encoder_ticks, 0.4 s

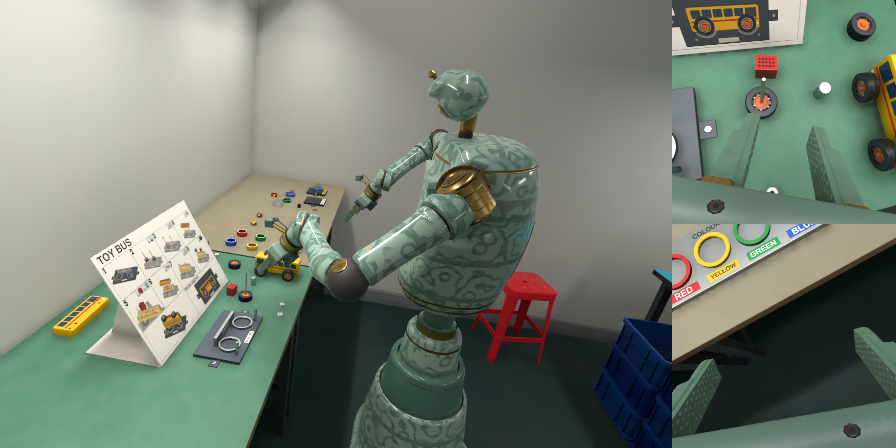R joints 27 94 -62 131 41 -57 -82, 362 -430 145, 53 -14 -84, -23 -97 1, 110. L joints 53 30 -69 100 50 -79 -108, 542 90 126, 57 -19 -80, -31 -95 0, 40. Torso joints 396. Base. Camera 201 1131 720, 13 -92 -37, -98 -19 12
2359,3115,1348,3541,2512,1401,1112,110,2648,2389,1261,3184,2619,1148,815,40,396,0,0,2048

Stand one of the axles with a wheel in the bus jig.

2359,3115,1348,3541,2512,1401,1112,110,2652,2363,1278,3154,2608,1073,918,40,396,0,0,2048
